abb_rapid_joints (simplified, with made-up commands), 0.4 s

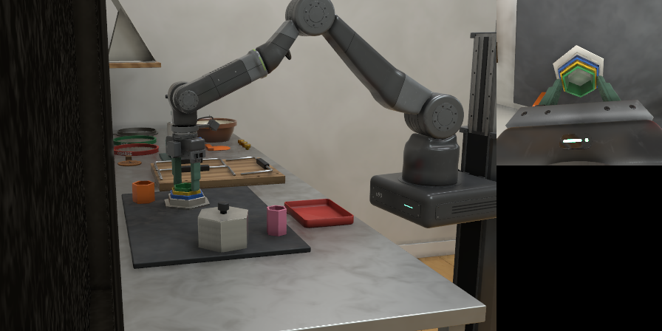R joints 10 60 54 0 65 -29, 695 -179 66, 0 0 -100, -32 95 0, 68. Torso joints 472. Camera 1124 1252 429, -38 -90 -21, -92 39 0
MoveAbsJ [10.1,60.4,54.4,0.1,65.3,-28.6], v10, fine, tool0;
g_MoveTo 68.1;
Set_torso [471.8];

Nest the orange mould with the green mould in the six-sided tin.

MoveAbsJ [10.7,60.6,49.1,0.2,70.4,-21.4], v80, fine, tool0;
